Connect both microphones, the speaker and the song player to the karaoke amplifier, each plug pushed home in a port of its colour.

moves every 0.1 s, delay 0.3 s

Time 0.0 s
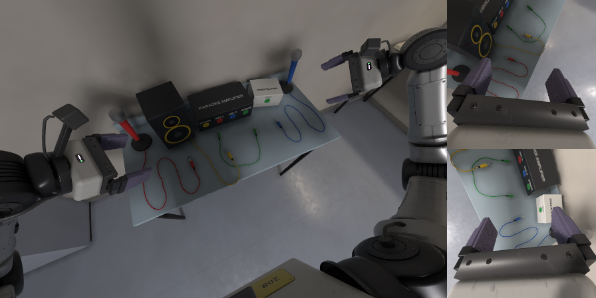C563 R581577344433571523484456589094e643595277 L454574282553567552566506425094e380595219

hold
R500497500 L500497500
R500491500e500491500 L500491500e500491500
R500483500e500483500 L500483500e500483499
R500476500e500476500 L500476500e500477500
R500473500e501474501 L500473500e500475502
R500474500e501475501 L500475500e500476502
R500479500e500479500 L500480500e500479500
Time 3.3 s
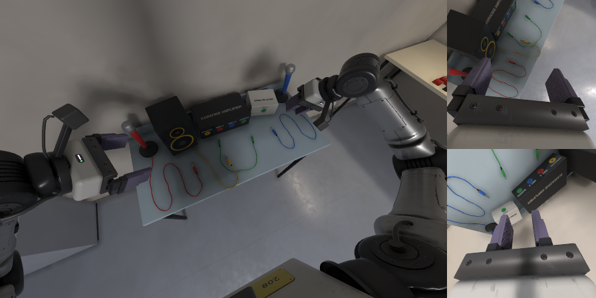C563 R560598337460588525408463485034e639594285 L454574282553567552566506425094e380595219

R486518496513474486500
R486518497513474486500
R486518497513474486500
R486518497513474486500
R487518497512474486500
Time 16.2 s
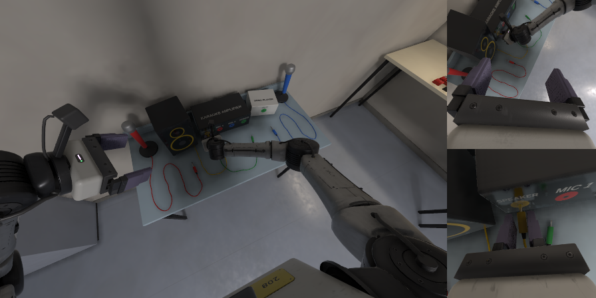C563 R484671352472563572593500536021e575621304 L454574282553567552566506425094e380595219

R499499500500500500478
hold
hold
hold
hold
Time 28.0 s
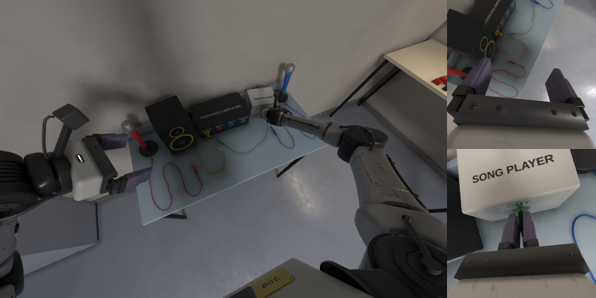C564 R564669397492564576599499512010e611602305 L454574282553567552566506425094e380595219

R491495514502495502500
hold
hold
hold
R496496510502494502500
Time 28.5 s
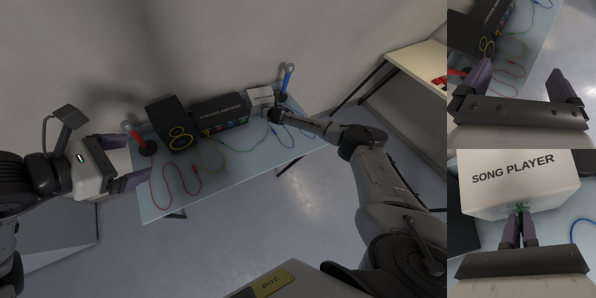C564 R565669399488564576599498517010e611600306 L454574282553567552566506425094e380595220

R503497509502489503500
R506497510502489502500
R507498509502492501500
R507498509501493500500
R507498509500494500500
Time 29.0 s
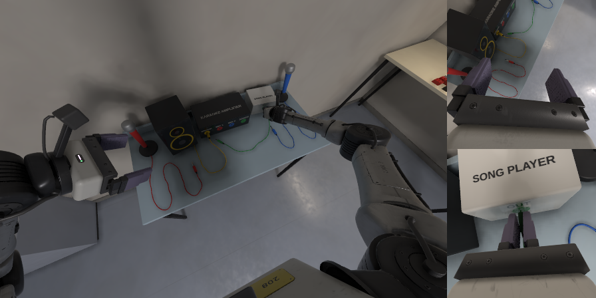C563 R567669400480564574597500526010e613598305 L454574282553567552566506425094e380595219

R507498510500495500500
R506498510501495500500
R504497510
R501496509
R499496510
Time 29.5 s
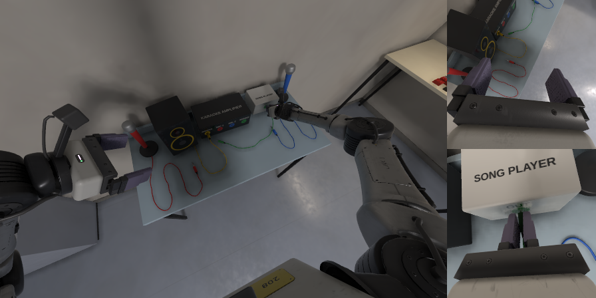C563 R570669403471563572593500538010e610593309 L454574282553567552566506425094e380595219

R498496512
R497495514
R497495515
hold
hold
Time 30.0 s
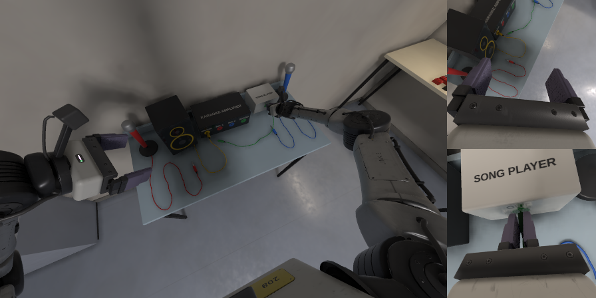C564 R570669405469564570592500540010e607590312 L454574282553567552566506425094e380595220

hold
R499497506501500500500
R500499501500500500500
R500499499
R500500499500500500524
